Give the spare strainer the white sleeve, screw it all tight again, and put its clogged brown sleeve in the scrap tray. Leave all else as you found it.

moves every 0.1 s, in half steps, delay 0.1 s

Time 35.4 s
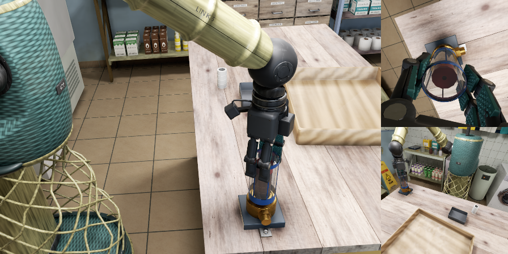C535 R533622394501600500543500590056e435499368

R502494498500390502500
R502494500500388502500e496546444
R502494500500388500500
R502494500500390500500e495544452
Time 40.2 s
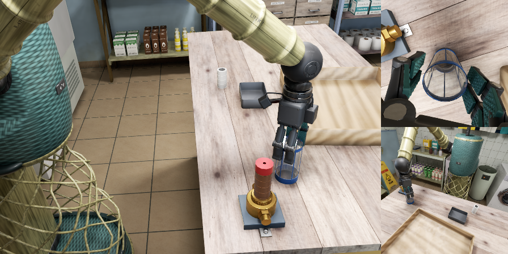C535 R555637425500600500555500583072e461509401

hold
hold
R500496500
R500476500500508500500e491490494
R500452500500522500500
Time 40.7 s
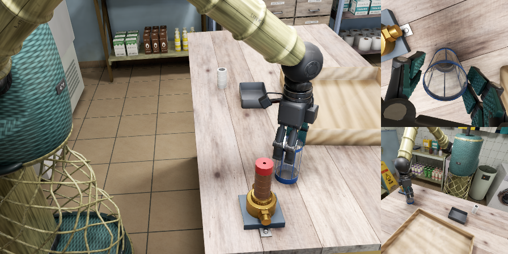C535 R555635425500600500557500582072e460508401

R498428498500554500500
R493416495500584500500
R482422478500596500500
R467436457500600500486e454446538
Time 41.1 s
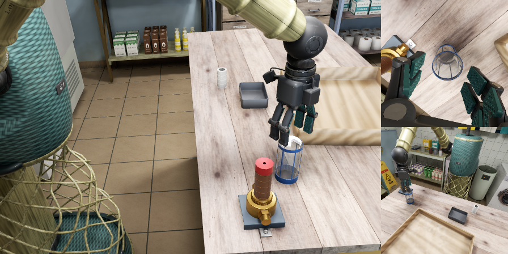C535 R554621423500600500587500549072e455500407

R456456439500600500500e456452530
R452474430498600500500e460458531
R448488429498600502500
R448496429500598502500
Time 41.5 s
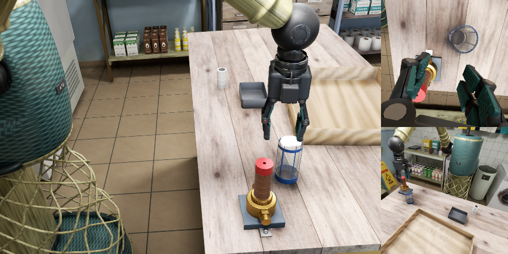C535 R543612408500600500594500465058e444488416

R450502432500598500500
R455512437498600500500
R469526458498600502500e513508553
R485540481498594502500
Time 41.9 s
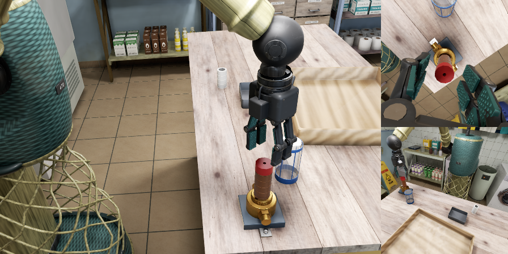C535 R534614395501600501553500415058e442485423

R495542493498574500500
R498534498500548500464
R500516500500524500500
R500506500
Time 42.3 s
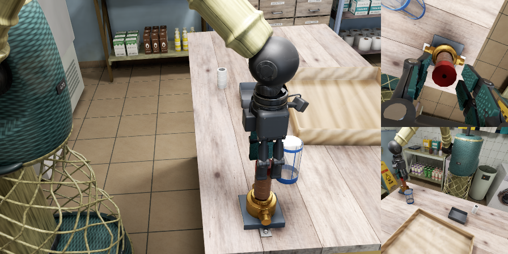C535 R533622394500600501505501400034e448490433

hold
hold
R500500500498452500500
R500500500500406500500e483484428
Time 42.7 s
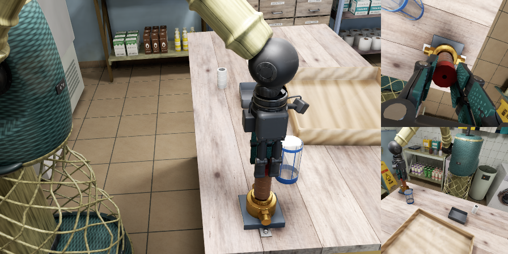C535 R533622394500600501509500400033e448490433

R500500502500388500500
R500500502500388500500e480492409
R502500502500388500500
R500500500500388500500
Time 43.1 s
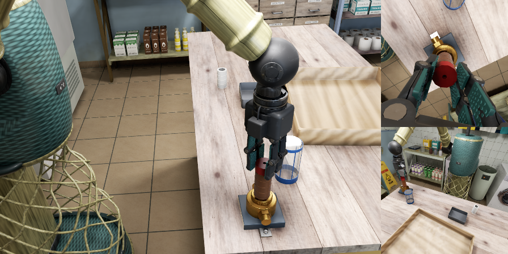C535 R533622394500600500579500439033e444488416

R500500500500388500500e482506407
R500500500500390500500
R500500500502390500500
R500500500502390500500e486522410
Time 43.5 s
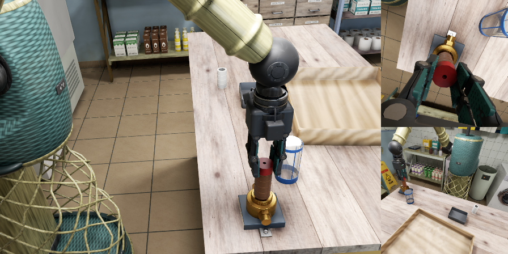C535 R533622394500600500598500519033e440489397

R500500500502390500500e486528408
R500500500502390502500e488534410
R500500500502392502500
R500500500502392502500e491540419
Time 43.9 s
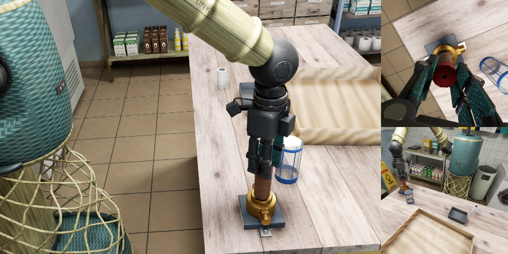C535 R533622394501600500552500586033e437494379

R500500500500390502500
R500500500500390502500e493546430
R500500500500390502500
R500500500500390502500
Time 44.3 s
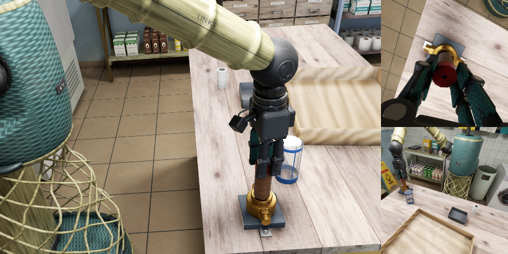C535 R533621394501600500471500596033e435503362

R500500500500390502500e498546447
R500500500500390502500
R500500500500390502500e500546457
R500500500500390502500
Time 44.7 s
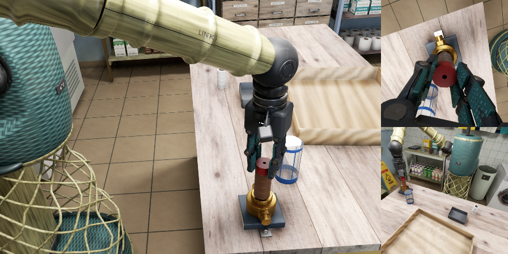C535 R533621394501600500410501543033e433512350

R500500500500390502500e500542465
R500500500500390502500
R500500500500392502500e503538472
R500500500500394502500
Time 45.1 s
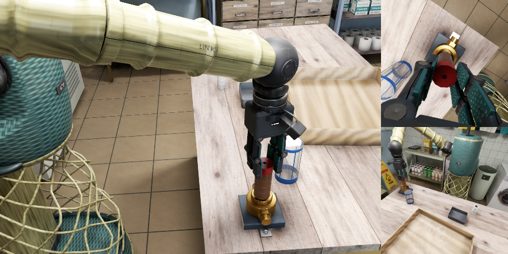C535 R533621394501600501408501462033e433522342

R500500500500396502500e504534480
R500500500500396502500
R500500500500394502500e503530484
R500500500500396502515
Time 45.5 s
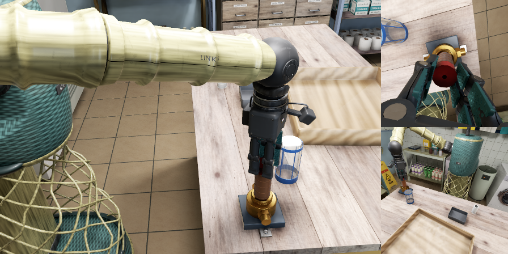C535 R533621394500600501462501407033e433529337

R500500500498426500500
R500500500498468500500
R499500504500492502500
R501500506
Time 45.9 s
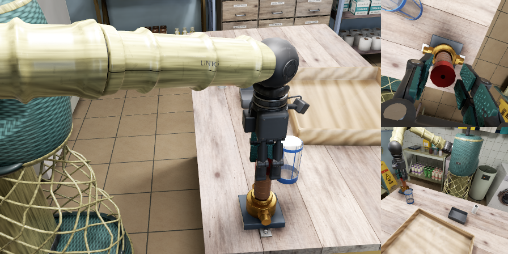C535 R533621393501600500506500400048e433533334

hold
hold
hold
hold
R500498502500544500500e500494502
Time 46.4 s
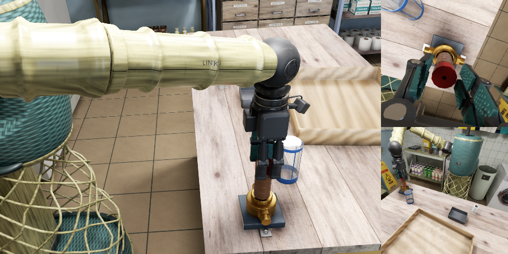C535 R533621394500600500506500400048e433533335

R500500502500588500500
R498500500498604500500e499472516
R498498500498606500500
R498498500498606500500e498470520
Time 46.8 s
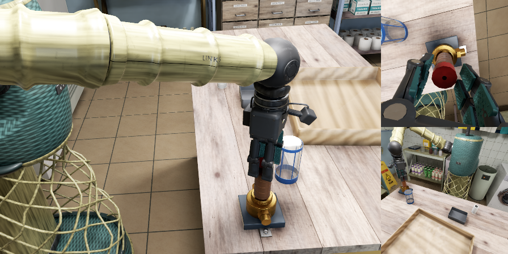C535 R533622394500600500446500416048e433529337

R500498502498606500500
R500500502500606500500
R502498502500608498500e501464527
R500498500498610500500
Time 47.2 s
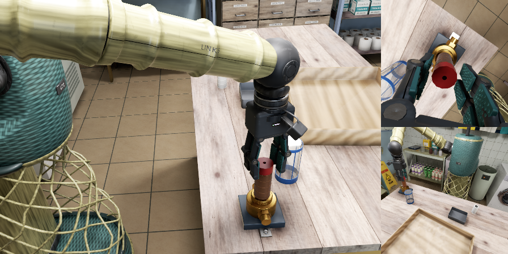C535 R533622394500600500402500480048e433522342

R498498500498612500500e504460535
R500500502498610500500
R500500502500610500500
R500498500500610500500e503458547
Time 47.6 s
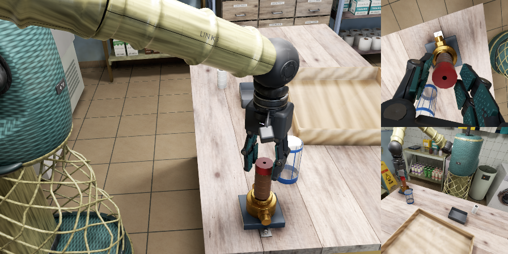C535 R533622394500600500420500560048e434513350

R500496500498610500500
R500498502498610500500e506456558
R500498502500610500500
R498500502500610500500
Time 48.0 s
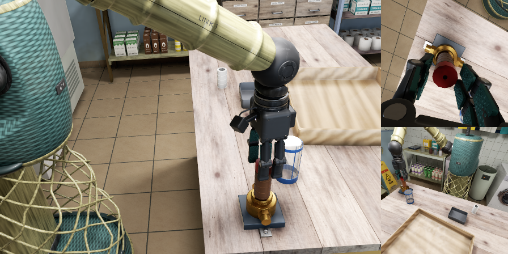C535 R533622394500600500491500600048e435503362

R500498500498610500500e509460571
R500498502498610500500
R500500502500610500500
R500498502500610500500e512470579
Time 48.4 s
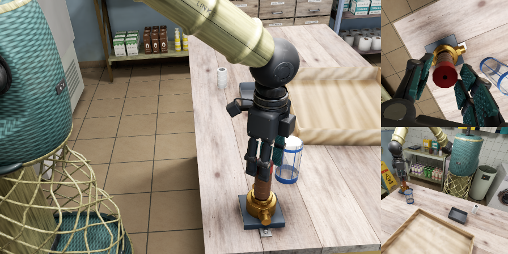C535 R533622394500600500568500573048e437495377

R500498500498610500500
R500500500498610500500
R500500502500610500500e515484584
R500498502500608500500
